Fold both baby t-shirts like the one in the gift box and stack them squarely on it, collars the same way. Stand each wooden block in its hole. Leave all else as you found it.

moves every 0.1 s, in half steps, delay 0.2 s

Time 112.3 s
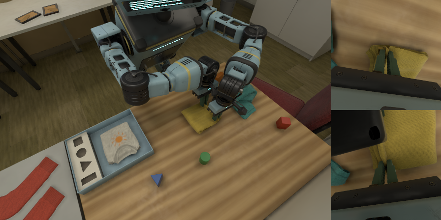C556 R537671370503598483414493450007e468605343 L549670348493600496414492449007e591615417

hold
hold
R500502500
L500502500
hold
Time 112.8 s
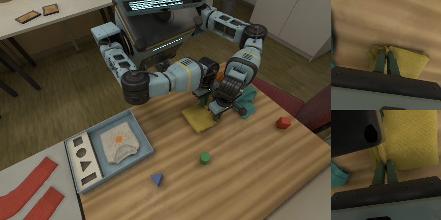C556 R537672369503598483414493450007e468605343 L549671348494600496414492449008e591614417

hold
R504500502 L504500502
R505500504500500500504 L506500502501500498504
R507500505 L506500502
R507498503500500500508 L506500502500500500508
R506498502 L507498505500500500500
R505498504500500500508 L505498504500500500508
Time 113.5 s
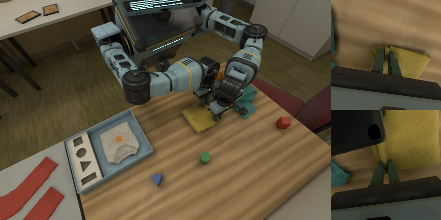C556 R538672370503598483414493450018e469605344 L550671349494600496414493449018e592614418

R503496503 L504498502
R502494501501500503508 L502496501500500500508
R500490500 L499490502
R499486502499500502509 L499486502499500502509
R497480503497500503500 L497480501498500504500
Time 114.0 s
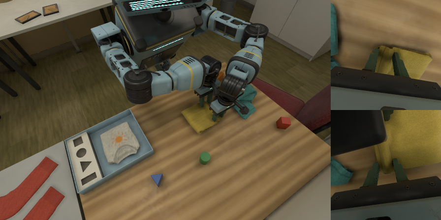C556 R539671371502599483414493450036e470605345 L551671349494600496414493449036e592614418

R495476502496500505511 L495478502498500506512
R493478501 L493478501
R494482499498500504510 L493482501497500503509
R493484497 L491484501
R494488498 L494488499499500502500
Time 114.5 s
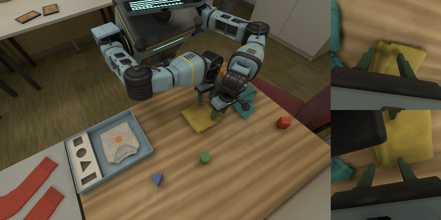C556 R538665371499598481414490450056e471601346 L550666350491599495415490449057e593612419

R494494498 L494494499
hold
L500500500
hold
L500502500
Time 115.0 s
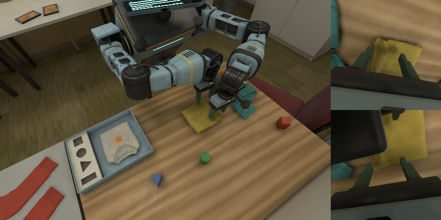C556 R537663371498598481414488450066e470600345 L548663350490599494415488449066e593611420

R500506500 L499508502
R499514502 L499514502502500501500
R499522502 L499520502
R497526501497502501497 L498524504502500501497
R497526501e506506502 L498526504503502503500
R499524502498500499500e502502501 L501526503
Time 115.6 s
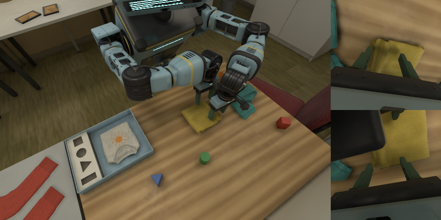C556 R537666371498598481414488450066e470602345 L548666350490599495415488449066e593613419

R499522502 L499522502
R499518502 L498518504502500501500
R500510500 L499510502
hold
hold
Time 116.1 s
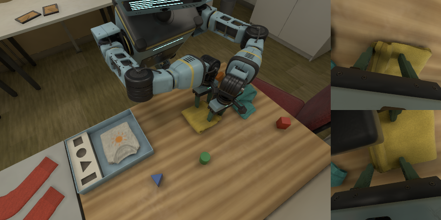C556 R536672371498598479414487451063e471604345 L548672351488599496415488449063e594616420

hold
R500502500 L500502500
R500504500498500499500 L498504499
R500508500 L498508499
R501508498 L498508499
R499508497 L498508499
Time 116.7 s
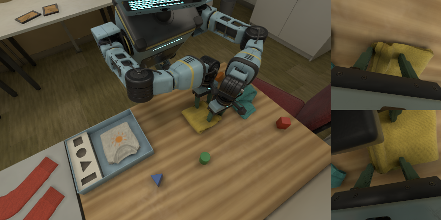C556 R536673371498598478414487451063e471604345 L548673351488599497415488449063e593617419

R499508497 L497510501
R501508498 L499510502
R501508498
hold
hold
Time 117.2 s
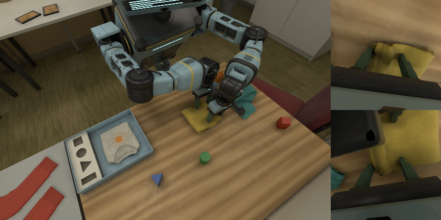C556 R536674371498598478414488451063e471605345 L548674351488599496415488449063e593618419

R499506497500500500500
hold
R499508497499500502494 L496510498499500502495
R495508496498500504500 L494510498
R492508494498500504494 L493508497498500504494
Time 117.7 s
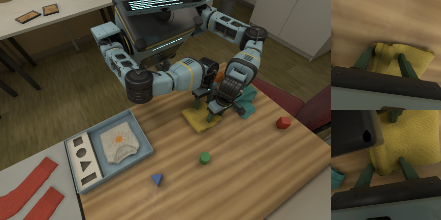C556 R536674371499598478414488450063e471605345 L548674351488599496415488449061e593618419

R492506494498500506500 L491508496
R492506494498500506494 L493508497498500504495
R492508494498500506500 L493510497498500504500
R492508494498500506495 L495508496498500504494
R492506494498502506500 L493508495498500506500
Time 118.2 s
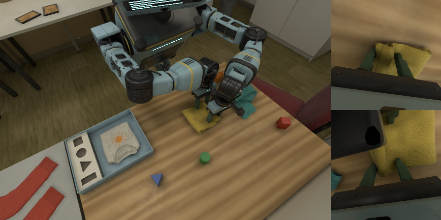C556 R535674370497597477414485450047e471605345 L546674350486599495415485449047e593618419

R493506495498502506494 L494508498498500506495
R493508495497500507500 L494510498498500506500
R493508495497500507494 L494510498498500506494
R492508494497500507500 L493508495497500507500
R492506494496500509495 L493508495497500507494
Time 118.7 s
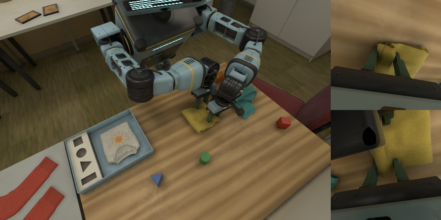C556 R533674369493597475415481451031e472604345 L545674349482598492416480450032e594619420

R492508494493502510500 L493508495496500509500
R492508494493502510494 L494508498495498511494
R492508494495502513500 L494508498493498510500
R492506494494502515494 L493508497493500512494
R492506494491502516500 L493508495492500514500
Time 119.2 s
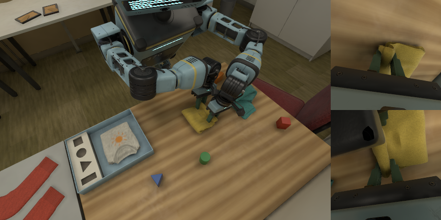C556 R532674368486595471416473453021e474604347 L543674349474596488418472450021e595622421

R493506495493500512493 L497508497495500513493
L496510498
hold
L498508499
R497508497499500502495 L500508500500500500493
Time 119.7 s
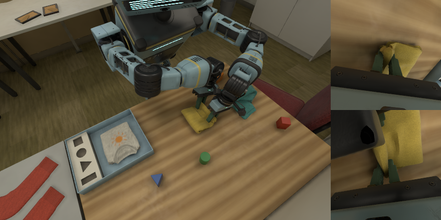C556 R531674368478591466418463455013e478604350 L542673348466593484421463452014e598625424

L501510498
L501510498
hold
R498508499502500501494 L500510500500500500494
hold
hold
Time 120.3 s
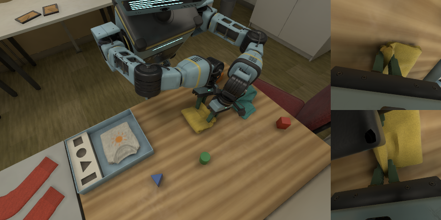C556 R531674367477591466419463455011e478603350 L542674348466593483421462452012e598625424

hold
L500512500
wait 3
L500510500
hold
hold
R497502497 L500506500503500499500
R497496497503502499500 L499498497503500497500
R495490496503502497500 L499492497504500495500
R494484498502500496500 L497486497
R494478498502500496500 L495480496502500494500
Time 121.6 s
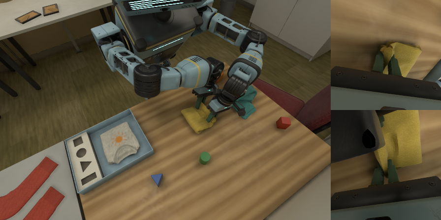C556 R531674367477591467418463455010e477603350 L542673348466593484421463452011e597625424

R495474496504500495500 L495474496503500493500
R493474495504500495500 L494474498505500493500
R493474495502500494500 L493474497504500495500
R493472497502500494500 L493472495502500494500
R493472497505500493500 L493472495503500493500
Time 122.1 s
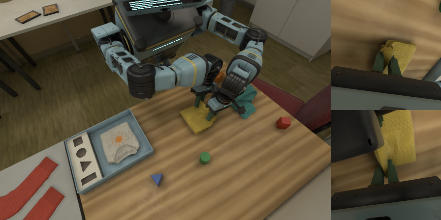C556 R529668366481593469417468454010e473600347 L540667347471595487419469451011e595620421

R492472494505500493500 L492472494506502492500
R490470493506498492500 L490472493506500492500
R488468493506498492500 L488468493507500490500
R486466492507500490500e462480488 L486466492507500490500e468464478
R484464491507500488500 L484464491507500488500
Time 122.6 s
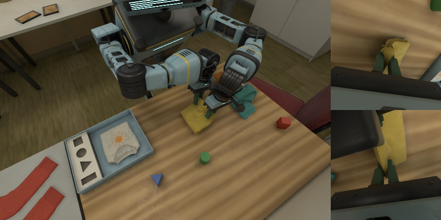C556 R527660365488595473415475452010e466597344 L538660345477597491417476450011e590615416

R482464490507498488500 L485464489507500488500
R483464488507498488500 L483464488507500488500
R485464489507500488500 L482464490505500487500
R484466491507500490500 L484466491505502487500
R484468491507500490500 L486468492507502488500
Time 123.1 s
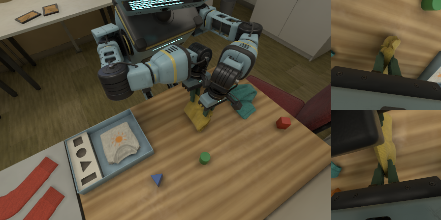C556 R522649362500598480414489450010e451593339 L533649343489599498415490449011e577604409

R486472492507498490500 L486472492507500490500
R490478493506498492500 L488478493504500491500
R495488496502500494500 L493486495502500494500
R498496499
hold
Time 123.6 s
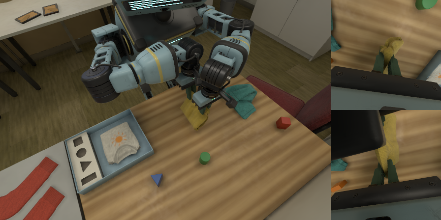C556 R519642360508599485414499449010e444592338 L530642341498600503414500449011e568599405

R500500500
hold
hold
hold
hold
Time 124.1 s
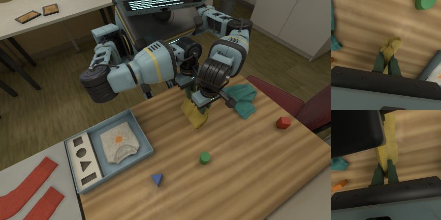C556 R518641360509598485414500449010e443592338 L530641341499600504414501449011e567599405

hold
hold
hold
hold
hold
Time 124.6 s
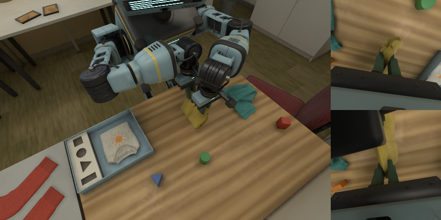C556 R518641360509598485414500449010e443592338 L530641341499600504414501449011e567599405

hold
hold
hold
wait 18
R495494502500492500500 L500494504500492500500
R490488504500484500500 L500488511500484500500
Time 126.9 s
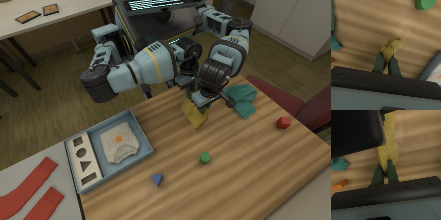C556 R518641360509598485414500449010e443592338 L530641341499600504414501449011e567599405

R484484506501478498500 L500484515500478500500
R482484506501476498500 L498484519500476500500e515484511
R482484507500472500500e478494500 L498484519500474500500
R482482507501470503500e480492500 L498482521503470499500
R482480507500468500500e475498498 L496480524502468501500
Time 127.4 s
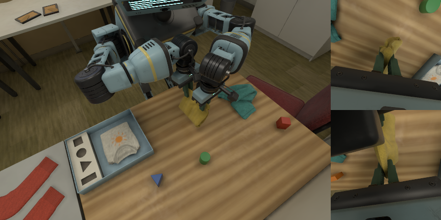C556 R515639361512598486422500437010e439592337 L529638344498600503423500437011e570597407

R479484508500468500500e477500499 L497482527500468500500
R480482507500466500500 L496482529500466500500
R480482507500466500500 L495484528500466500500
R480486507502466501500 L493484527500466500500
R480486507500466500500 L494486530500466500500
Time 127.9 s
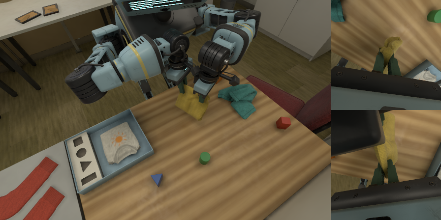C556 R510634363515598490445500417010e432591337 L529633350497600503445501417010e575593410

R482488507500468500500 L494490530502466501500
R484492506499468502500 L492490529502468501500
R484494506499468502500 L492492529500468500500
R486494507500468500500 L491494531501468498500e512484514
R486494507500468500500 L489494532500468500500e513482516
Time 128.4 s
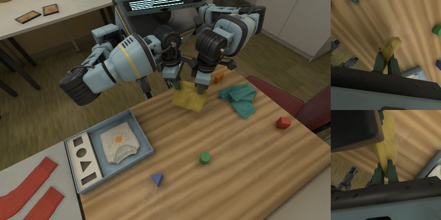C556 R505630365517599495473500404010e427593336 L527630358496600502473501404010e579590414

R483496508500466500500 L488496534500468500500e510484513
R485496509500466500500 L488496534502466501500e512488514
R488496508500466500500 L485494535502464501500e508486512
R487496510500466500500 L485496535500466500500e506486511
R487496510500466500500 L486496533500468500500e506486511
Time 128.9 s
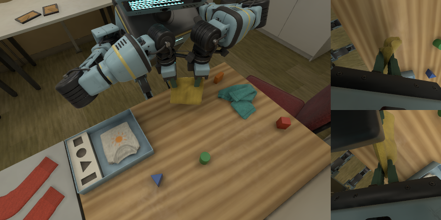C556 R501629367517598501504500400009e424595336 L524629367496600501504501400010e583586418

R488496508500468500500 L484496532500468500500e502484510
R490498509500470500500 L484498532500468500500e503482512
R492498509499472502500 L485498531502472501500
R494498508499474502500 L486498527502474501500
R495498507500478500500 L488498523500476500500
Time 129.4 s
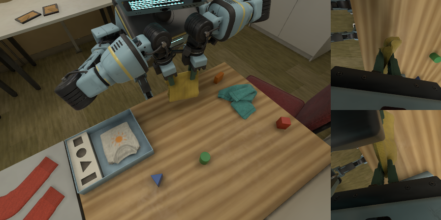C556 R498628369517598506534500406009e422598335 L519628377496600499534500406010e584582421

R493500506500480500500 L490498519500482500500
R496500505 L493498512500490500500
hold
hold
hold
